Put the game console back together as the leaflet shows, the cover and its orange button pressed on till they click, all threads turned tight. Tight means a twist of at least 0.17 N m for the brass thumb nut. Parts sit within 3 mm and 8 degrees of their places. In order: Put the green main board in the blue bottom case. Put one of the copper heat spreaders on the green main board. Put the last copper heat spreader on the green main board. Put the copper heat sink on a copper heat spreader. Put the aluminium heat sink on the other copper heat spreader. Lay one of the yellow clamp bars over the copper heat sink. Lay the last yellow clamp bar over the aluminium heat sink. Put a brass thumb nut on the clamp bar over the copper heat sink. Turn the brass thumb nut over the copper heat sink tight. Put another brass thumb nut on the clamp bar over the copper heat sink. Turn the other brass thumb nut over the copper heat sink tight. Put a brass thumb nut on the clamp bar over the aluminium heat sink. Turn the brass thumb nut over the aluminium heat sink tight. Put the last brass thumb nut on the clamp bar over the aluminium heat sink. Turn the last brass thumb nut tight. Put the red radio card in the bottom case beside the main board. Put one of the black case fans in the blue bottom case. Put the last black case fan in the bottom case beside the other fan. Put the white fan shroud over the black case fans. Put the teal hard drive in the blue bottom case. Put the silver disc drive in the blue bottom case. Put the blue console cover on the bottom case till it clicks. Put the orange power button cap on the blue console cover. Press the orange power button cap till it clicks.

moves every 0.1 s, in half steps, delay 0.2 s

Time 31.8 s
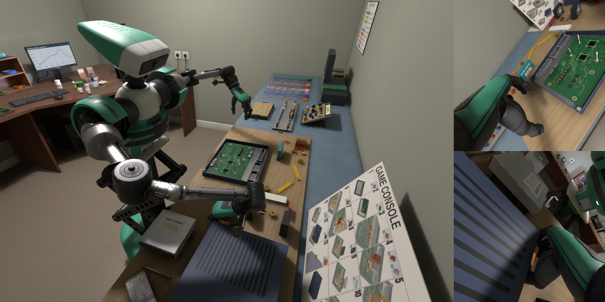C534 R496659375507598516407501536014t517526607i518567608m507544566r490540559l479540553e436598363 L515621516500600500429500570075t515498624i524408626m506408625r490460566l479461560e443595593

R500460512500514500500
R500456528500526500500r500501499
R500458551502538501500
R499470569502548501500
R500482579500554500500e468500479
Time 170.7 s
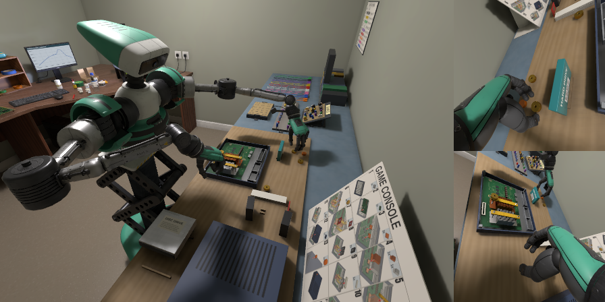C534 R482626403501600501584499555032t515523625i523571626m506570626r490540566l478539560e391583345 L581649484500600500465500594036t515479624i524427625m507427625r490460566l479461560e498594539

R444486406499546502500
R445488412499538502500
R452490423499522502500e435514524
R460490434e450518522
R469492447
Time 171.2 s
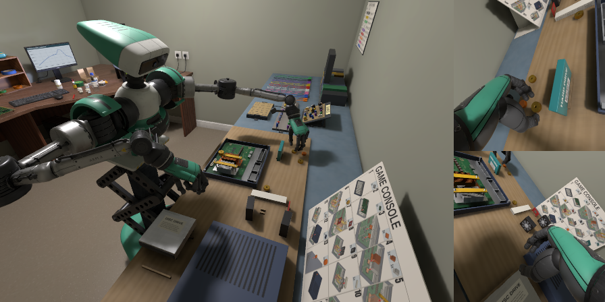C534 R469622379501600500599499512032t515523625i523571626m506570626r490540566l478539560e364585350 L581649484500600500465500594036t515478624i523428625m507427625r490460566l479461560e498594539

R478494459
R487496478
R495498492
hold
hold
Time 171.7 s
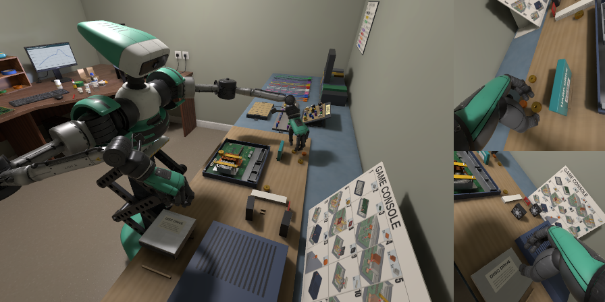C534 R461620366501600500600499509032t515523625i523571626m506570626r490540566l478539560e354588354 L581649484500600500465500594036t515478624i523428625m507427625r490460566l479461560e499594539

L500500500
L501502498
L502506497
L504510498
L503512499
L500512500
